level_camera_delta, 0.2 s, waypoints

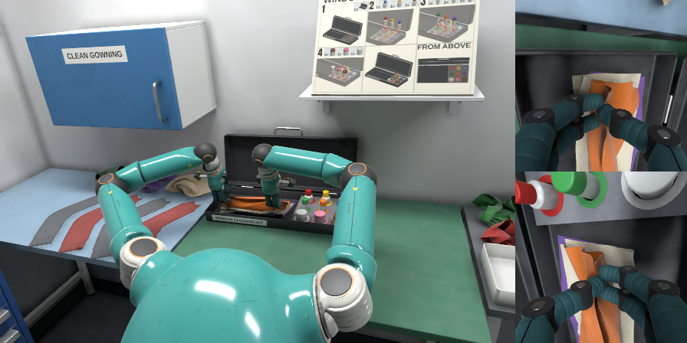R 15 635 1128, 13 91 40, -31 42 -85, 0, tips 0 -4 142, 12 6 144, -12 5 144. L -165 635 1182, 15 91 38, 31 -41 86, 0, tips 0 4 142, 12 -6 144, -12 -6 145. Base. Camera 698, -3 42 91, 100 8 0

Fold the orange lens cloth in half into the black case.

R498499493t500512493i500489495m500490495 L497501496500500500500t500487493i500511495m500513494 B500500500
